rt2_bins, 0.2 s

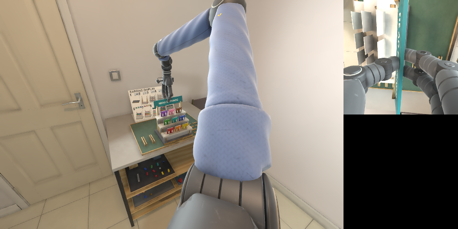R 557 -893 280, -4 3 -100, 82 -58 -5, 0, tips 0 -12 175, 15 10 177, -15 11 177. Base. Head -62 28. Camera 97 -90 653, 41 -77 -48, -88 -47 0

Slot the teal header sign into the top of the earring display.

0 126 128 127 122 119 128 255 128 128 128 128 128 128 128 128 128 128 128 128 128 128
